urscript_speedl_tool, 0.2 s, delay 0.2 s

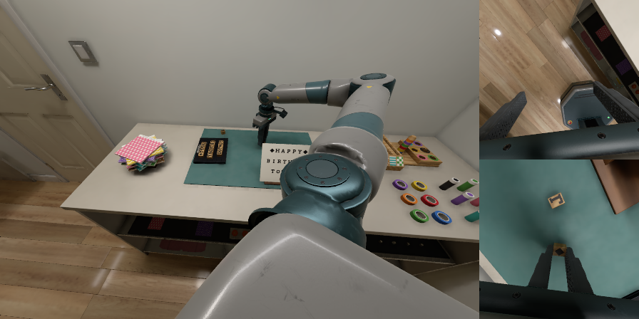R 121 551 665, 0 100 0, -68 0 -73, 23. L -556 326 39, 0 100 0, 57 0 82, 128. Base. Head -55 46. Camera 589, 0 72 70, 100 0 0

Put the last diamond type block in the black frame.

speedl(in_tool([-0.165, 0.142, -0.039, 0.00, -0.01, 0.57]), a=5) # right
rq_move(221) # right
speedl(in_tool([0.000, 0.000, 0.000, 0.00, 0.00, 0.00]), a=5) # left
rq_move(0) # left
set_base([0.000, 0.000, 0.00])
set_head([0.00, 0.00])
